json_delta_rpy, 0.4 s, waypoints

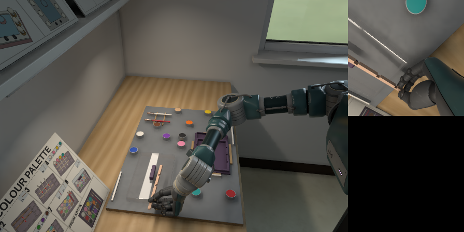R 624 66 67, 90 3 -43, -43 -1 -90, 0, tips 15 38 124, 26 52 124, 8 53 124, -10 41 57, -22 41 52. Base. Camera 491 600 798, 10 -81 -57, -99 -13 1

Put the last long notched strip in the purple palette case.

{"arm": {"position": {"x": 0.8, "y": 0.0, "z": 16.4}, "rotation": {"roll": 0.7, "pitch": 0.5, "yaw": 0.1}, "grip": 0.01, "thumb": {"thumb_x": 5.2, "thumb_y": 36.0, "thumb_z": -19.6}, "index": {"index_x": -6.1, "index_y": -15.2, "index_z": -7.7}, "middle": {"middle_x": -3.4, "middle_y": -16.2, "middle_z": -10.1}, "ring": {"ring_x": 0.0, "ring_y": 2.0, "ring_z": -1.0}, "little": {"little_x": 0.6, "little_y": -0.8, "little_z": 0.5}}, "base": {"forward": 0.0, "left": -0.4, "turn_left": 0.0}}
